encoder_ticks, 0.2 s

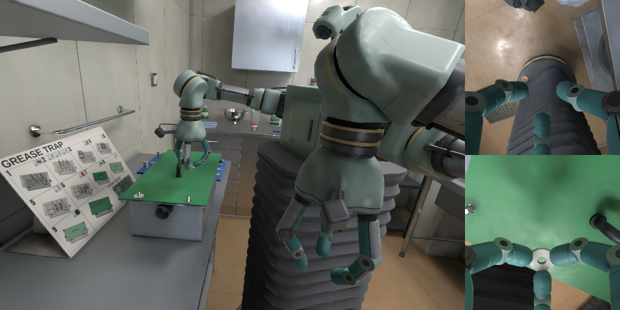R joints 98 25 -90 113 -118 111 -23, 423 -67 216, -1 -1 -100, -27 -96 1, 20, tips 0 -19 132, 15 8 132, -15 9 132. L joints 110 87 -84 131 -125 139 -15, 287 409 275, 0 0 -100, 99 -17 0, 34, tips 0 25 147, 21 -13 146, -22 -13 147. Torso joints 433. Base. Camera 469 618 492, -24 -92 -32, -97 23 7
3165,2331,1029,3330,710,3314,1792,20,0,-19,132,15,8,132,-15,9,132,3296,3039,1092,3543,629,3624,1875,34,0,25,147,21,-13,146,-22,-13,147,433,0,0,2048

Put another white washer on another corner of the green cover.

3145,2206,1022,3226,694,3297,1821,16,0,-17,130,13,5,130,-14,7,131,3296,3039,1093,3544,630,3624,1876,34,0,26,146,22,-13,147,-22,-13,146,433,0,0,2048
